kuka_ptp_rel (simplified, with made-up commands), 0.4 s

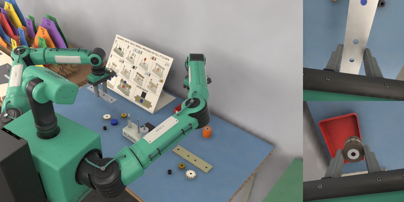R joints 107 22 -105 54 -73 92 -50, 768 -216 999, 0 0 -100, -99 17 0, 39. L joints 110 45 -96 110 106 -93 -35, 531 192 1004, 0 0 -100, -99 17 0, 39. Torso joints 525. Base. Camera -426 -755 1924, 67 44 -59, 55 -83 0

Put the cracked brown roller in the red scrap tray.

R: PTP_REL {A1 -3.15, A2 -0.08, A3 -0.45, A4 -0.80, A5 -1.29, A6 -2.88, A7 -0.77}
R: GRIP(33.6)
L: PTP_REL {A1 0.00, A2 0.04, A3 0.00, A4 0.06, A5 -0.01, A6 0.01, A7 0.02}
L: GRIP(33.2)
